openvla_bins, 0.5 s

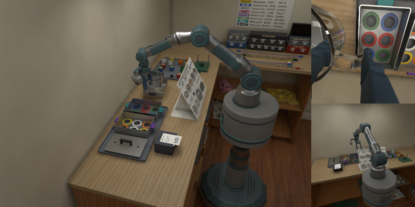R -68 -109 1777, 6 80 60, -49 55 -68, 52. Base. Camera 1116, -3 -82 -58

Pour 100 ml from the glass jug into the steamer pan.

118 100 187 128 120 123 121 128 128 128
